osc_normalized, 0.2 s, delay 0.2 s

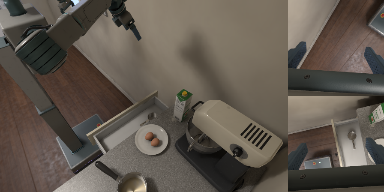R 439 -455 685, 44 -2 -90, -13 -99 -4, 110. L 421 388 540, 26 -8 -96, -86 -47 -19, 110. Camera 13 -1095 1053, 40 55 -74, 78 -63 -4

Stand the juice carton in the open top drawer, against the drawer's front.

[0.192, -0.083, -0.185, 0.233, -0.043, 0.127, -1.00, -0.001, 0.001, 0.000, 0.000, 0.000, 0.000, -1.00]
